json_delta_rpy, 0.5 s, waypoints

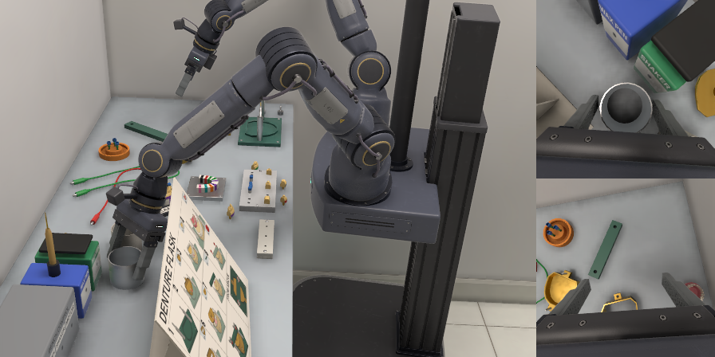R 567 -180 902, 44 2 -90, 4 -100 0, 109. L 504 524 801, 26 35 -90, 80 -60 0, 81. Camera 78 1573 1640, 12 -86 -50, -99 -16 3

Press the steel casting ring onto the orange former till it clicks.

{"right": {"position": {"x": 0.1, "y": 0.0, "z": -0.1}}, "left": {"position": {"x": -0.1, "y": -0.1, "z": -0.1}, "rotation": {"roll": 0.3, "pitch": -0.2, "yaw": 0.0}, "grip": 0.53}}
